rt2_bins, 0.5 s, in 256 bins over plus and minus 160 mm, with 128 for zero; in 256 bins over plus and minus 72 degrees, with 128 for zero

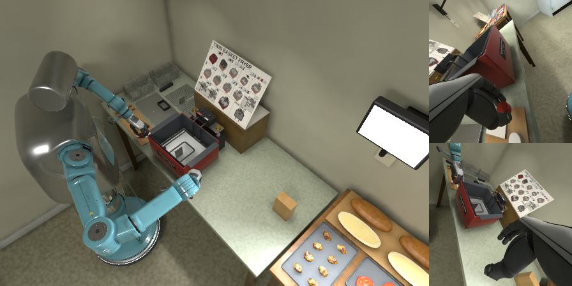R 401 -420 1133, 0 1 -100, 64 76 0, 58, tips 15 10 124, 21 84 125, 4 83 125. L 307 178 875, 0 0 -100, -70 72 0, 23, tips 15 -28 124, 21 -66 125, 4 -67 125. Base. Camera 235 -969 2139, 27 56 -78, 90 -44 -1

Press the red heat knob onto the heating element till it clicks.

0 128 128 128 128 128 128 99 128 128 128 128 128 128 128 128 128 129 127 138 128 128 128 233 128 128 128 128 128 128 128 128 128 128 128 128
